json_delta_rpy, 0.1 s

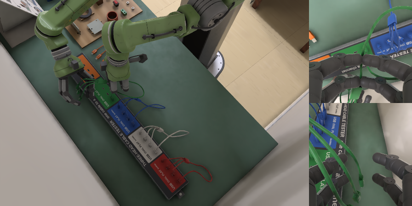R 689 -63 82, 34 72 -61, 94 -23 24, 36, tips 18 -26 147, 18 26 146, -18 26 147, -18 -26 146. L 590 8 143, 8 -7 -99, 59 81 0, 0, tips 18 8 131, 18 -5 131, -18 -6 131, -18 7 131. Base. Camera 856 308 980, -32 -17 -93, -61 79 6

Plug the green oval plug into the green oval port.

{"right": {"position": {"x": -0.5, "y": -0.6, "z": 1.5}, "rotation": {"roll": 0.0, "pitch": -0.2, "yaw": -0.3}, "grip": 0.28, "thumb": {"thumb_x": 0.0, "thumb_y": 3.1, "thumb_z": 0.0}, "index": {"index_x": 0.0, "index_y": -2.1, "index_z": 0.0}, "middle": {"middle_x": 0.0, "middle_y": -2.7, "middle_z": 0.0}, "ring": {"ring_x": 0.0, "ring_y": 2.2, "ring_z": 0.0}}}
